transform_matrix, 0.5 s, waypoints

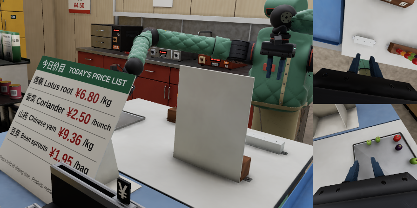R 920 -564 102, 70 -11 -71, -16 -99 0, 36. L 745 58 289, 0 0 -100, -16 -99 0, 28. Base. Camera 1923 207 476, -84 -46 -28, -49 87 5
right matrix: 0.700 -0.155 0.697 0.920 -0.111 -0.988 -0.108 -0.564 0.705 -0.002 -0.709 0.102; gripper: 0.036
left matrix: 0.986 -0.164 0.001 0.745 -0.164 -0.986 0.000 0.058 0.001 -0.001 -1.000 0.289; gripper: 0.028
base: 0.000 0.000 0.000

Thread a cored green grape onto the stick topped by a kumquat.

right matrix: 0.698 -0.171 0.695 1.039 -0.123 -0.985 -0.119 -0.611 0.705 -0.002 -0.709 0.054
left matrix: 0.986 -0.164 0.001 0.745 -0.164 -0.986 -0.001 0.058 0.001 0.001 -1.000 0.289
